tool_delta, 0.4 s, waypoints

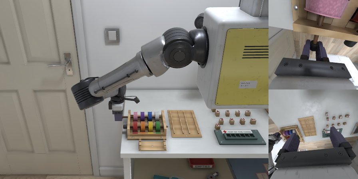R 337 496 1272, 0 100 0, 100 0 -1, 94. L -95 785 1110, 0 100 0, -1 0 -100, 21. Base. Camera 824, -1 49 87, 100 1 0

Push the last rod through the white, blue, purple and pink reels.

L530500500500500500513 B500500500
